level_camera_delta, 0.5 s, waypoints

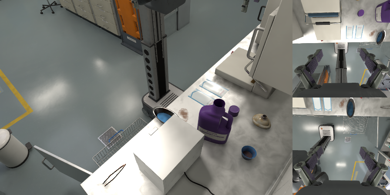R -48 424 935, 0 100 0, -71 0 -70, 106. L 443 524 990, 0 100 1, -71 0 -70, 106. Camera 1926, -8 75 66, 99 11 0

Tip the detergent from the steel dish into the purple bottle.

R531628360490493483501 L501499498500500500500
